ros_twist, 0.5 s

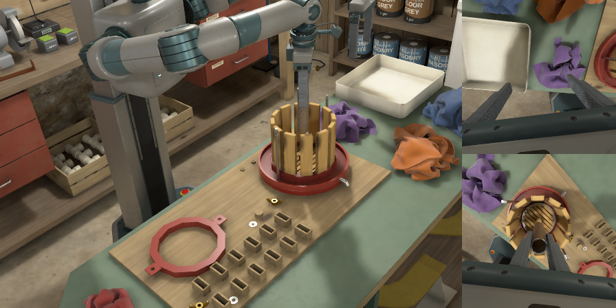R 637 -52 257, 0 0 -100, 35 -94 0, 31. L 666 341 257, 0 0 -100, 0 -100 0, 128. Base. Camera 1143 -1193 967, -46 68 -58, 86 51 -9

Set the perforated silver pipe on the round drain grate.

right_twist: {linear: {x: -0.001, y: 0.000, z: -0.047}, angular: {x: 0.00, y: 0.00, z: 0.00}}
right_gripper: {position: 0.000}
left_twist: {linear: {x: 0.000, y: -0.001, z: 0.000}, angular: {x: 0.00, y: 0.00, z: 0.00}}
left_gripper: {position: 0.128}
cmd_vel: {linear: {x: 0.000, y: 0.000}, angular: {z: 0.000}}
